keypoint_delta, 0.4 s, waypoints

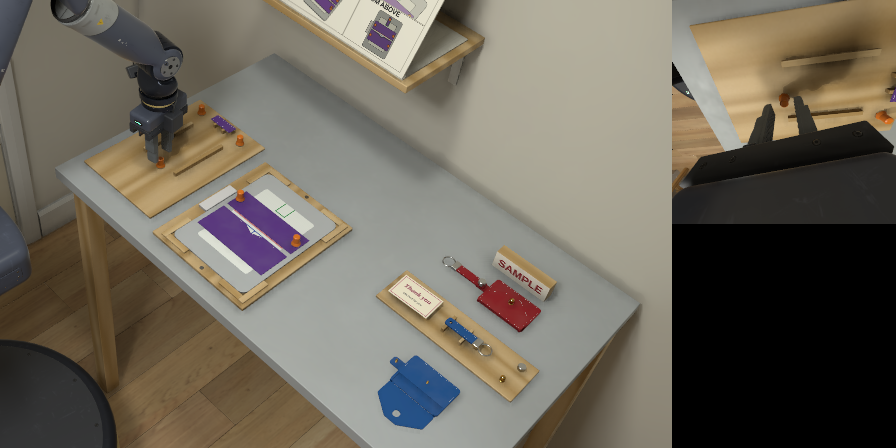R -192 1170 1253, 0 100 0, 53 0 84, 30. Base. Camera 1212, 9 73 68, 99 -13 0

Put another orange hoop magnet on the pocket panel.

R500518500501500501501500501 B500500500
